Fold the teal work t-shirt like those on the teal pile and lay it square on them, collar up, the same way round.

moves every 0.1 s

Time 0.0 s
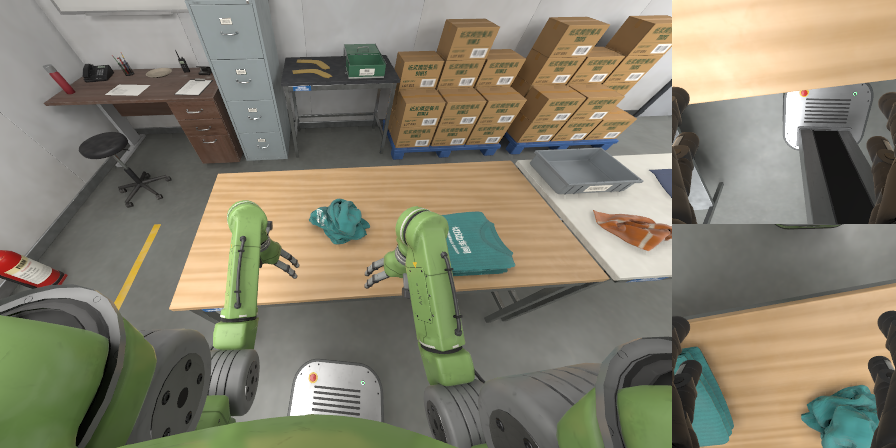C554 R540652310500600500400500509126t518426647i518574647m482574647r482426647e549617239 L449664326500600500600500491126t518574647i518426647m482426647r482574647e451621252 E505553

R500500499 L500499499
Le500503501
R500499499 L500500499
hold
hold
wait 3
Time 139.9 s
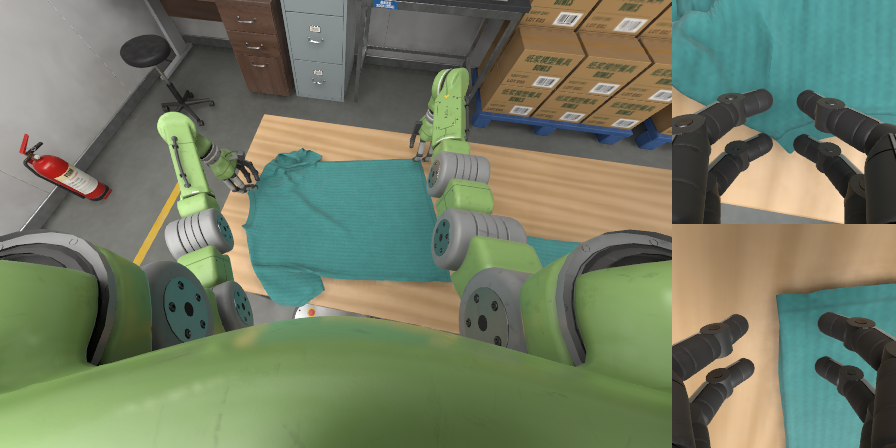C566 R576664395500600500501500400048t518468647i518532647m482532647r482468647e562598318 L426663361540592501495503400017t518516646i518484646m482484646r482516646e431608288 E500566

L519486522504506509500t500503500i500497500m500497500r500503500
L521490524504505508500t500505500i500495500m500495500r500505500
L522492524504505507500t500503500i500497500m500497500r500503500
L522494523504505507500t500504500i500496500m500496500r500504500
L521495523505504508500i500497500r500503500
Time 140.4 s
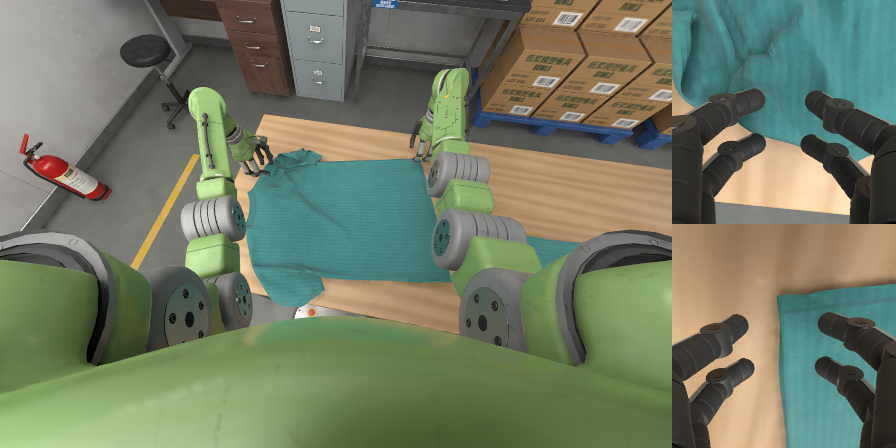C566 R576664395500600500501500400048t518468647i518532647m482532647r482468647e562598318 L438659374526597504484508402028t518523647i518478646m482478646r482522646e438605295 E500566

L522496524504505508500t500503500i500496500m500496500r500504500
L522497524503505508500
L522499524503505508500t500503500i500497500m500496500r500504500
L522501524502506508500t500503500i500497500
L521502524501506509500t500503500i500497500m500497500r500503500
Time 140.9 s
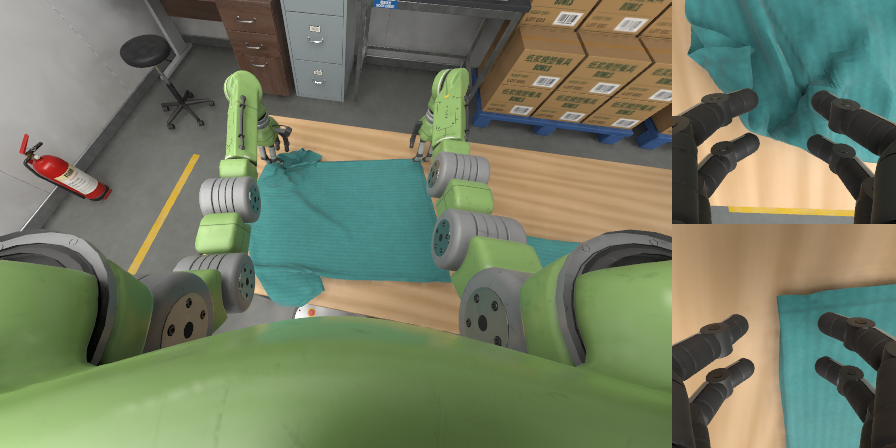C566 R576664395500600500501500400048t518468647i518532647m482532647r482468647e562598318 L449659388511599506472509404037t518527647i518474647m482473646r482527646e446602306 E500566

L520502522501505509500t500503500i500497500r500503500
L518502518501504507500m500498500r500502500
L514502514501503505500t500501500
L509502509501502503500
L505501505501502502500
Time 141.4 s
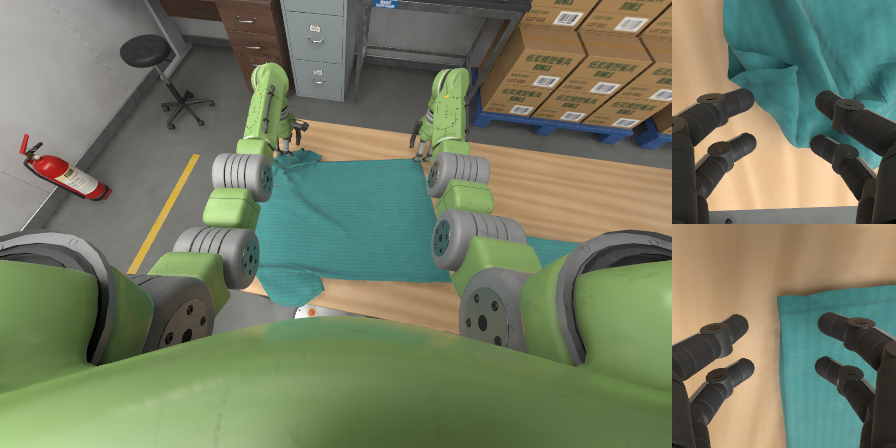C566 R576664395500600500501500400048t518468647i518532647m482532647r482468647e562598318 L457660397501600506466506406042t518529647i518471647m482471646r482529647e452596315 E500566

hold
L500500499501500500500
hold
hold
R499500498t500501500 L499500498
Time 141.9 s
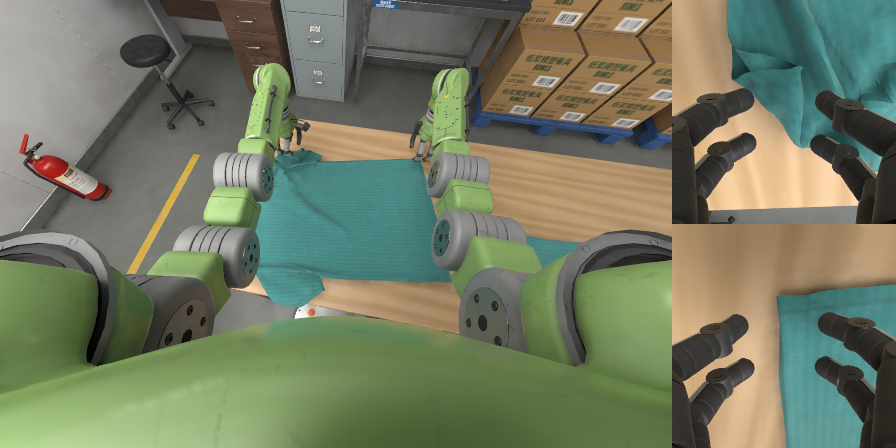C566 R576664395500600500501500400048t518468647i518532647m482532647r482468647e562598318 L457661398500600507465506406042t518529647i518471647m482471646r482529647e453596316 E500566

R499502498i500499500m500498500r500502500 L499502498500499500500t500499500i500501500m500501500r500499500
R499504498t500502500m500499500r500501500 L499505498t500496499i500507499m500506499r500494499
R499506497t500503500i500497500m500497500r500503500 L499507498499498500500t500498500i500502500m500502500r500498500
R498509497500499500500t500504499i500494499m500494499r500506499 L498510498499497500500t500497499i500505499m500505499r500495499
R497512497t500503500i500498500m500497500r500502500 L498512498499497500500t500493499i500510498m500510498r500490498
